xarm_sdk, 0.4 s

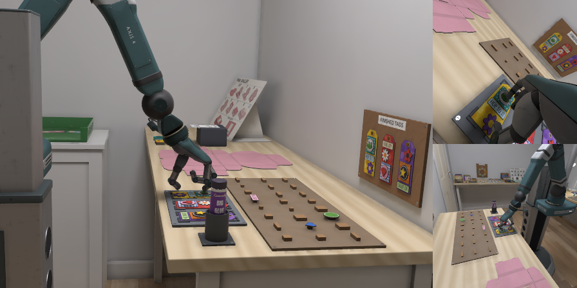R 132 -441 17, -2 10 -99, 13 -99 -10, 36, tips 15 12 112, 15 82 113, 6 44 74. Base. Camera -1053 -300 343, 97 -17 -17, -16 -99 4
arm.set_servo_cartesian([131.5, -441.3, 16.5, -174.1, 0.2, 7.6])
arm.set_gripper_position(320)
arm.move_thumb(15.1, 11.8, 112.4)
arm.move_index(15.4, 82.2, 113.3)
arm.move_middle(6.4, 43.6, 73.9)
base.move(0.0, 0.0, 0.0)

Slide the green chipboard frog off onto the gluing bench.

arm.set_servo_cartesian([132.4, -440.9, 12.3, -174.1, 0.3, 7.5])
arm.move_thumb(15.0, 11.7, 112.4)
arm.move_index(15.4, 82.4, 113.4)
arm.move_middle(6.4, 43.5, 73.5)
base.move(0.1, 0.0, 0.0)
